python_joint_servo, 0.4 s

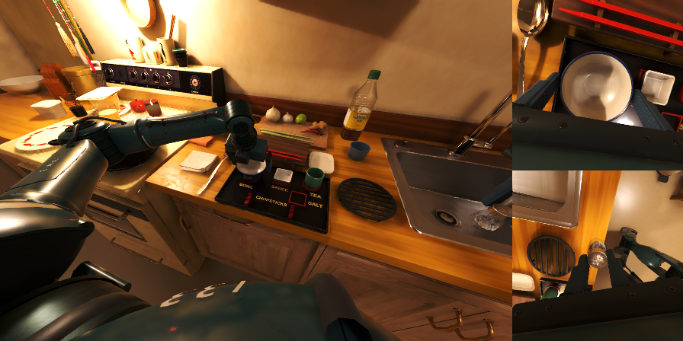R joints 139 60 -125 110 -66 91 108, 404 -299 187, 1 0 -100, -91 -42 -1, 28. L joints 79 47 -78 108 66 -86 61, 510 193 55, 34 1 -94, 2 -100 0, 110. Torso joints 402. Base. Head 20 42. Camera 108 29 421, 70 25 -67, 34 -94 0
right.servo_j([2.425, 1.052, -2.185, 1.921, -1.157, 1.580, 1.883])
right.gripper.move(0.028)
left.servo_j([1.377, 0.813, -1.365, 1.886, 1.156, -1.506, 1.067])
left.gripper.move(0.110)
torso.move(0.402)
base.move(0.000, 0.000, 0.000)
head.move(0.350, 0.735)

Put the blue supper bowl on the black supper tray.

right.gripper.move(0.019)
left.servo_j([1.420, 0.803, -1.336, 1.878, 1.193, -1.550, 1.046])
left.gripper.move(0.101)
